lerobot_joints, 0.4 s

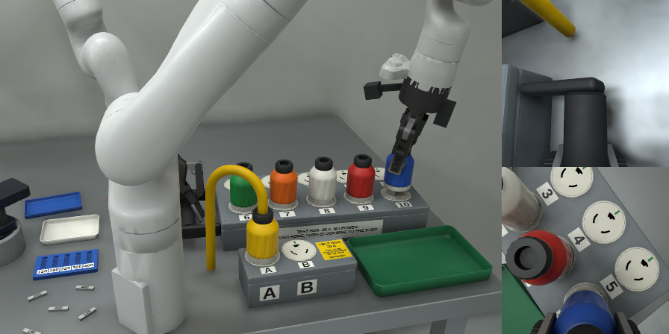R joints -47 41 -34 88 14 62 113, 497 -510 139, -4 17 -98, 98 18 -1, 47. L joints 57 46 -15 109 -42 -4 117, 249 -220 35, 8 -49 -87, -64 64 -42, 29. Camera -339 -800 557, 71 53 -46, 60 -80 0
{"right_j1.pos": -47.5, "right_j2.pos": 41.1, "right_j3.pos": -33.6, "right_j4.pos": 88.3, "right_j5.pos": 14.4, "right_j6.pos": 62.1, "right_j7.pos": 112.7, "right_grip.pos": 55, "left_j1.pos": 57.1, "left_j2.pos": 45.9, "left_j3.pos": -15.1, "left_j4.pos": 109.4, "left_j5.pos": -42.3, "left_j6.pos": -4.4, "left_j7.pos": 116.7, "left_grip.pos": 34}

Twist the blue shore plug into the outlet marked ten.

{"right_j1.pos": -47.3, "right_j2.pos": 42.3, "right_j3.pos": -33.1, "right_j4.pos": 89.7, "right_j5.pos": 15.1, "right_j6.pos": 59.6, "right_j7.pos": 112.5, "right_grip.pos": 44, "left_j1.pos": 57.7, "left_j2.pos": 45.5, "left_j3.pos": -14.3, "left_j4.pos": 109.3, "left_j5.pos": -42.7, "left_j6.pos": -3.7, "left_j7.pos": 116.5, "left_grip.pos": 0}
